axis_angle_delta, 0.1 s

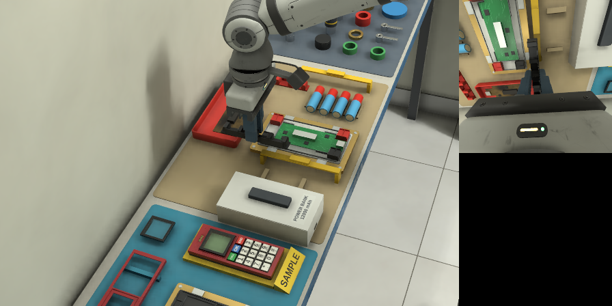R 692 95 63, 0 1 -100, 8 100 1, 16. Camera 387 948 896, 28 -66 -70, -95 -32 -7

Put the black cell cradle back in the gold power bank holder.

position: -4.8 -1.8 -0.3; rotation: -0.28 0.95 0.11 0.4; gripper: 0.0
